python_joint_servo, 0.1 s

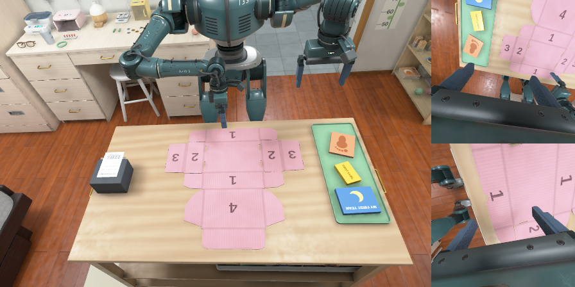R joints 80 25 -92 113 69 -84 -3, 396 -27 115, 17 7 -98, 98 4 17, 110. L joints 125 38 -112 74 -64 98 -148, 524 266 369, 0 0 -100, 0 -100 0, 110. Torso joints 431. Base. Camera 1147 34 867, -63 -9 -77, -4 100 -9
right.servo_j([1.389, 0.430, -1.599, 1.972, 1.211, -1.469, -0.058])
right.gripper.move(0.110)
left.servo_j([2.182, 0.668, -1.963, 1.285, -1.124, 1.713, -2.587])
left.gripper.move(0.110)
torso.move(0.431)
base.move(0.000, 0.000, 0.000)

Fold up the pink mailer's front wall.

right.servo_j([1.384, 0.412, -1.601, 1.968, 1.268, -1.522, -0.027])
